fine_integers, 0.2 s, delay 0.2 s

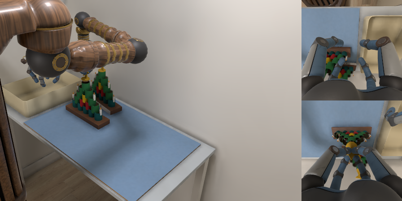R 577 209 312, -1 0 -100, 71 70 -1, 7, tips 0 -14 178, 13 0 178, 0 13 178, -13 0 178. L 428 370 247, 0 0 -100, -70 71 0, 74, tips 0 47 179, 48 0 178, 0 -47 179, -48 0 179. Base. Camera -380 -985 1021, 69 52 -50, 63 -77 7
57711,20896,31192,-12131,-28929,87,742,0,-1355,17811,1253,-26,17845,-4,1347,17786,-1326,-7,17834,42778,36995,24686,11877,-29080,70,7446,0,4718,17869,4761,20,17849,27,-4688,17862,-4752,27,17877,0,0,0

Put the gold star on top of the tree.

57750,20923,29783,-12174,-28903,121,0,0,-991,17584,753,74,17545,196,947,17586,-926,-207,17635,42797,36987,24683,11876,-29082,75,7465,0,4762,17867,4775,20,17843,27,-4702,17856,-4765,27,17871,5,-7,-3
